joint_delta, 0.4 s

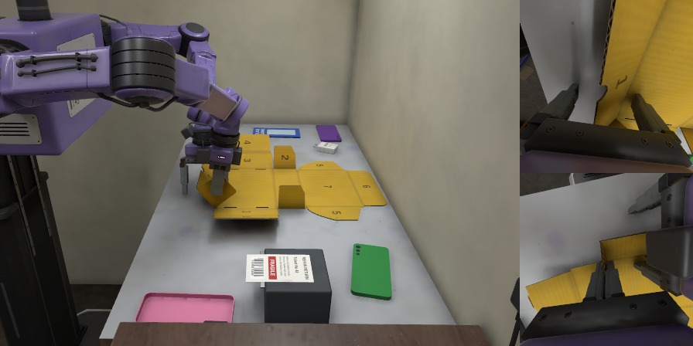R joints 101 17 61 97 -50 -79 92, 420 -20 57, -16 0 -99, -3 100 0, 6. L joints 87 38 67 118 -83 -65 10, 380 50 18, -1 -24 -97, 100 2 -1, 94. Torso joints 752. Base. Camera 532 -953 548, -1 90 -43, 100 1 1

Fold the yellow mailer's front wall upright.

R406416517222775277389494 L495498501487518501482501 T499
